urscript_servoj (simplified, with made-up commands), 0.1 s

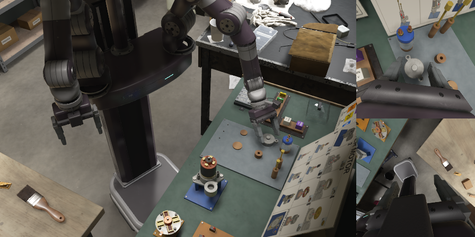R joints 33 0 2 129 0 49 -17, 284 -332 355, 0 0 -100, -26 -97 0, 94. L joints 28 25 87 52 -57 -27 -158, 469 314 39, 61 -10 -79, -17 -99 0, 67. Torso joints 846. Base. Camera 1002 -486 1119, -56 39 -73, 60 80 -4
right: servoj([0.5689, -0.0085, 0.0315, 2.2580, -0.0034, 0.8615, -0.3024])
right: rq_move(0)
left: servoj([0.4965, 0.4292, 1.5212, 0.9068, -0.9918, -0.4670, -2.7557])
left: rq_move(73)
set_torso([0.846])
set_base([0.000, 0.000, 0.0000])

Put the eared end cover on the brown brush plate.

left: servoj([0.4958, 0.4875, 1.5321, 0.8485, -0.9659, -0.4750, -2.7833])
set_base([0.000, 0.000, -0.0002])
